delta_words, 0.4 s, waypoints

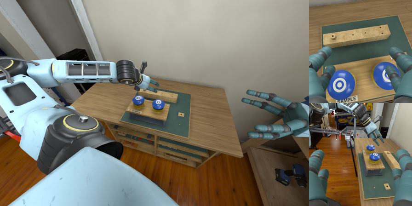R 289 239 189, -91 16 38, 37 -8 92, 112, tips 19 -66 131, 19 66 131, -19 66 131, -19 -66 131. L -35 358 474, 31 73 61, 89 0 -45, 90, tips 18 53 131, 19 -53 131, -19 -53 131, -19 53 131. Camera 610, 0 73 69, 100 0 0

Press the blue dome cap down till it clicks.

R right 1 down 1 L left 4 down 1 away 2 tipaway 2 cw 1 tipright 1 open 1t500500500i500499500m500500500r500500500
